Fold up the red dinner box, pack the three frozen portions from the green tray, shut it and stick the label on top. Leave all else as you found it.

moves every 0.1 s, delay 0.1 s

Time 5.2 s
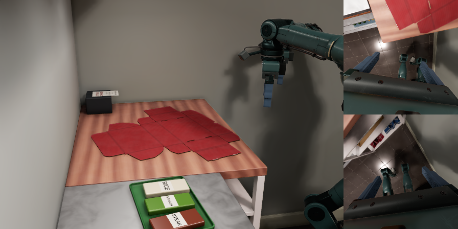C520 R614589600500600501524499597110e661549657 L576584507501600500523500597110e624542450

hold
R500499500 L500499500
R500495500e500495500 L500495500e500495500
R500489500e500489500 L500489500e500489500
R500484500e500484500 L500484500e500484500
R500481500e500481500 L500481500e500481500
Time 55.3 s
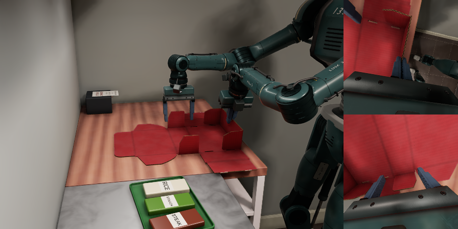C520 R507617555500600496401500484088e572567594 L556616543493594534598501518002e579567452

hold
hold
hold
R497504506
R495507511
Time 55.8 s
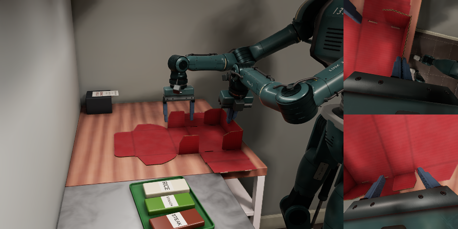C520 R507618555500600496401500484088e573567594 L556616543493594534598501518002e579567452

R494509513
R494508511499499500500
R496506508
hold
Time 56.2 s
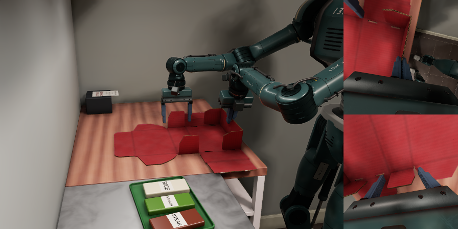C520 R505621561501600495401500483088e573567595 L556616543493594534598501518002e579567452

hold
hold
R499501500500500500473
hold
hold
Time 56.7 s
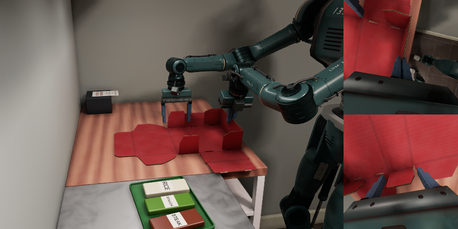C520 R504621561500600495401499483081e573567595 L556616543493594534598501518002e579567452

hold
hold
hold
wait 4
R500500501500500504500
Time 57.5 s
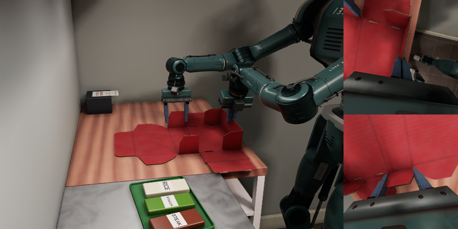C520 R504621561500600495401499483065e573567595 L556616543493594534598501518002e579567452

R502498501499500511500
R504496501497500517500
R505496502496500519500
R505497501497500519500
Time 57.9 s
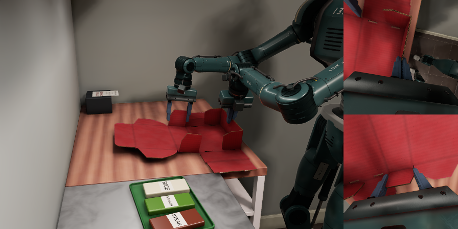C520 R506619561482598493403481484065e578571603 L556616543493594535598501518002e579567452

R505497501497500519500
R506497500497499520500
R506498501496499520500
R505499500497499515500
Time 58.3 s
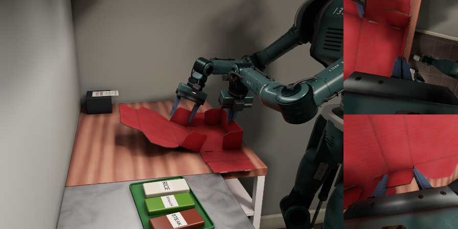C520 R508617561456589488412454485065e589578614 L556616543493594535598501518002e579567452

hold
R500501499
hold
hold
R504503501502500500515
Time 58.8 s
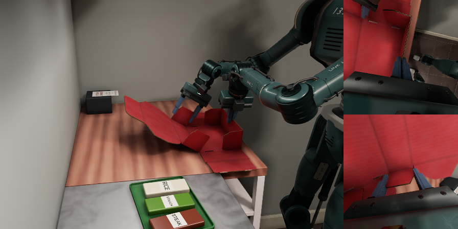C520 R509617562447584487417446486065e595580619 L556616543493594535598501518002e579567452

R507505503503501499500
R511503504504502495500
R511499504504501491500
R512496503504500483500
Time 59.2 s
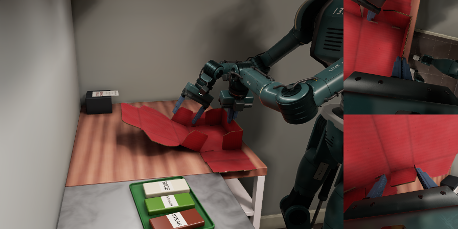C520 R512617562449585490416448486080e595580619 L557616544494593535599500517002e579567452

R514494502505500476500
R515491501505500471500
R517491502505500469500
R519492502504500472500
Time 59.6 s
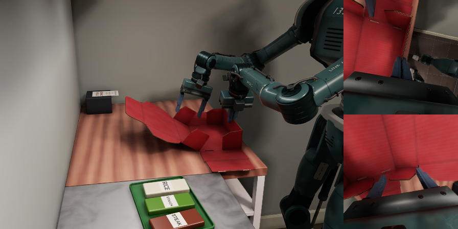C520 R516613563475597496405474484081e586575614 L557616544495593535599499516003e579567452

R521495502504500476500e484488487
R525501502503499484500e495492502
R527508503501499493500e504496515
R526515504500500498500e511500521
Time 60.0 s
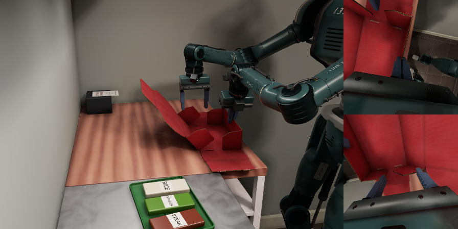C520 R523608564502600501401502484080e579569610 L557616544495593535599499516003e579567452

R521519504500500499500e513504517
R513519503500500498500
hold
R502515503
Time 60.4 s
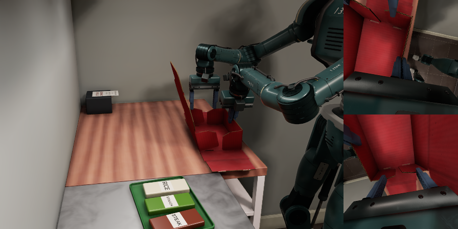C520 R531609564497600499401497483080e584569618 L557616544494593535599500516003e579567452

hold
L500512497499499498521
L500507497
L500502498
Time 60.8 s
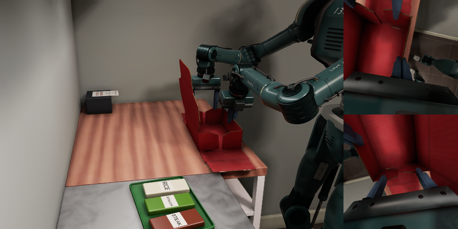C520 R531610564497600499402497483080e584570618 L557617544493593535599501517003e579567452

L498494502500499500500
R502513502501500496500 L499497501
hold
hold
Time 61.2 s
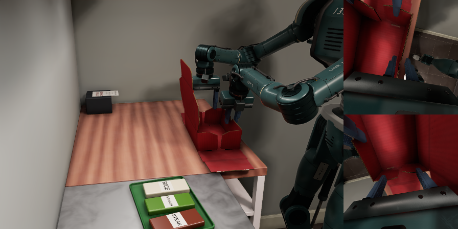C520 R531610565499600500401499483080e584569618 L557617543494594534598500518024e579567452

hold
hold
L502482489499495502540
L505466475499489504540
L506471461497482501540
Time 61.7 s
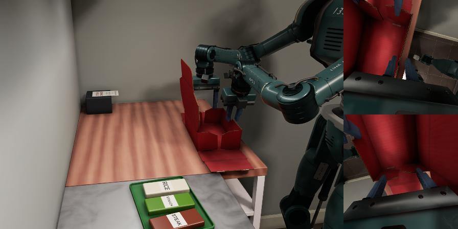C520 R531610565499600500401499483080e584569618 L557614541492594533598501521024e579566450

L505487452496476496540
L504497447496473493540e514496464
L504501445496472492533e516495464
L504502445495473492500
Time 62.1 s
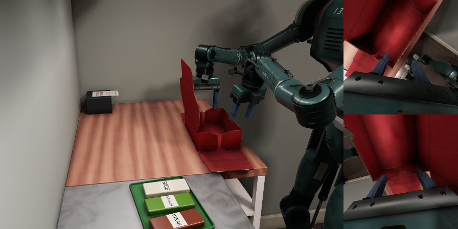C520 R531610565499600500401499483080e584569618 L560605519485596523584500555065e583563436

L503503446495473492500
L501505445496473491500
L497508444496473492500
L492512445496475492500
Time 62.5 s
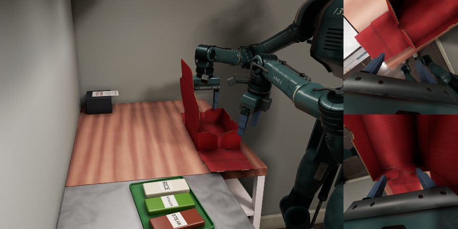C520 R531610565499600500401499483080e584569618 L562606496489599512556496583084e592561421

L488515446497477492500
L486516448497478493500
L486517448497478493500
L486518448497479493500
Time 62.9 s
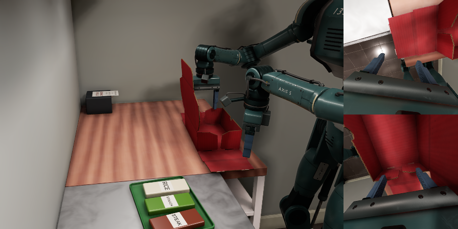C520 R531610565499600500401499483080e584569618 L558612473497600504524497597084e602559410

L486519450497480494500
L487526461498484495500
L490533474498488496500e503503500
L494532488
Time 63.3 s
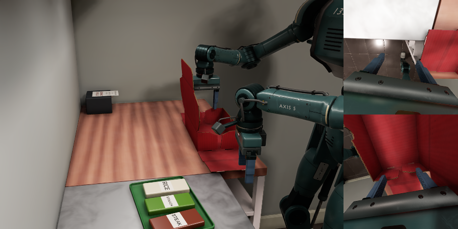C520 R531610565499600500401499483080e584569618 L553622454505600501497499600084e607558406

L497525497499498500500
L499515501
hold
L499501501
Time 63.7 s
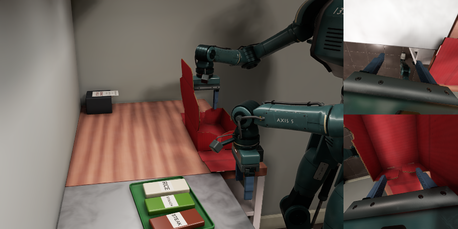C520 R531610565499600500401499483080e584569617 L552631452505600500494500600084e607560407

hold
L498498501
L494484501500501500500
L490472502500503500500
L489488503
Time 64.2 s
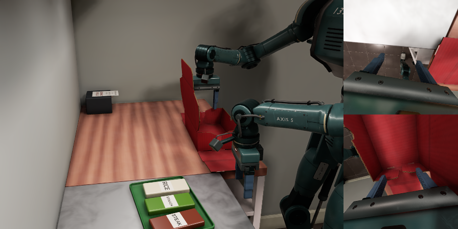C520 R531610565499600500401499483080e584569617 L552628453505600500494500600084e607559407

L490512505500502499500
L494523503
L497519502
L499511500
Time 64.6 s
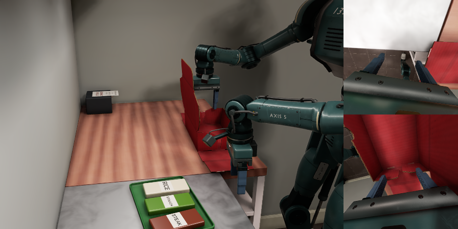C520 R531610565499600500401499483080e584569617 L548629454506600500497500600084e604560410

hold
hold
hold
L498497505
L498494509
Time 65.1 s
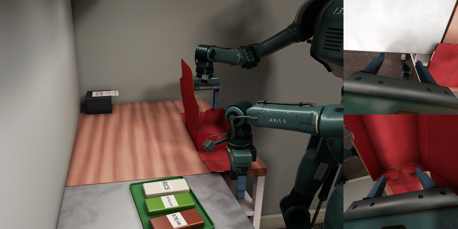C520 R531610565499600500401499483080e584569617 L548631454505600500497500600084e604561410

L497495512
L497499511500500500500
L498501507
hold
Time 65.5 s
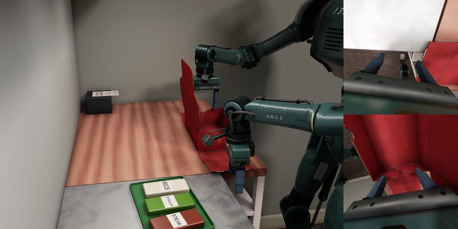C520 R531610565499600500401499483080e584569617 L548629458505600500497500600084e602562412

hold
L498501504
L498501505
hold
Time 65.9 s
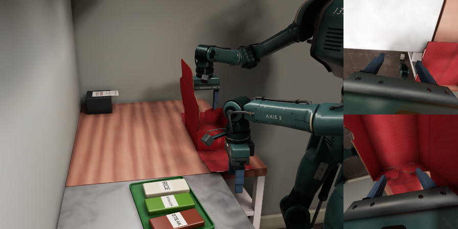C520 R531610565499600501401499483080e584569617 L548629458505600500497500600084e602562412

hold
hold
L498502504500500512500
L498502505500500524500
L499498505502501529500
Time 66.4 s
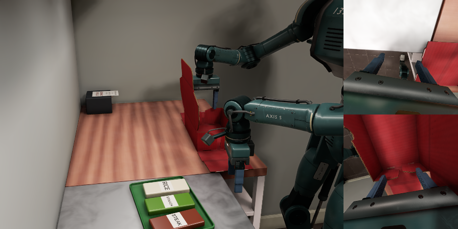C520 R531610565499600501401499483079e583569618 L547630459499600499497501600084e604562411

L498492506505501529500
L498490509509498527500
L498490513513496523500
L498491517520497515500e523493488
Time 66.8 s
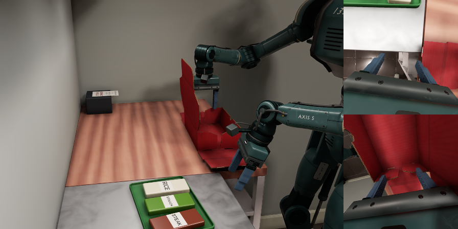C520 R531610565500600501401500484080e583569617 L547627460460591504496494600084e617561403

L496490521525501508500e516490490
L492483526524510504500e505486492
L487475531521518504500
L484472537520519504500
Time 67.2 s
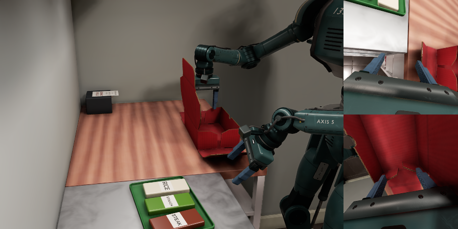C520 R531610565499600501401499484080e583569617 L546623467447579531500464593084e624557399

L483474541520516504500
L483479545520513504500
L484485546519511503500
L485492547517510503500
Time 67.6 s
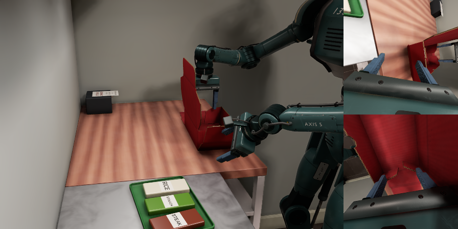C520 R531610565499600501401500484080e583569617 L539612484455562564524439576084e617556400

L486496544514508502500
L491499528508504501500
L496500510
L498501501500500500500
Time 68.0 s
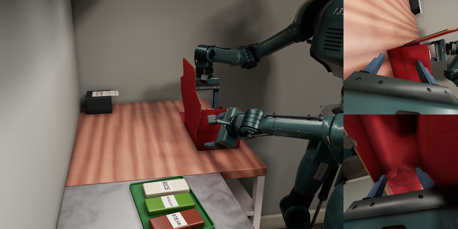C520 R531610565500600501401500484080e583569617 L534609501461546580534426559084e610566409

hold
hold
L508503503496498499495
L517505507493496499500
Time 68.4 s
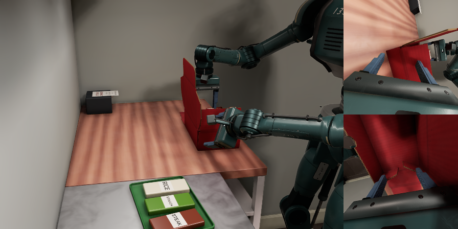C520 R531610565500600501401500484080e583569617 L534609501461546580534426558084e610566409

L519504510492496498495
L511503511490495498500
L503502510488493498495
L498501510486491498500
